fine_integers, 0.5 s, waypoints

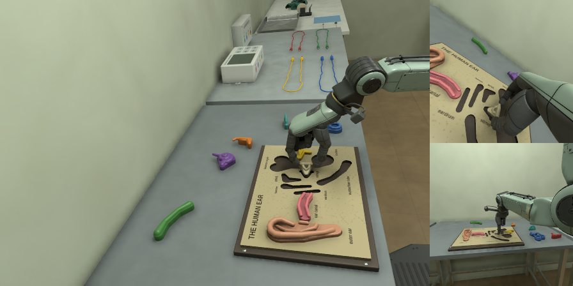R 509 83 56, 3 2 -100, 99 -16 2, 21, tips 20 28 149, 20 82 150, 8 54 75, -13 51 67. Camera 548 852 583, 22 -84 -50, -97 -17 -14
50869,8294,5607,23851,20392,522,2098,1996,2793,14856,2008,8180,14984,794,5422,7543,-1338,5143,6711

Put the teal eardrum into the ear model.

52641,-1911,8505,27838,14398,393,4761,1975,933,14859,2005,10247,14987,793,5267,8754,-1330,4822,7848
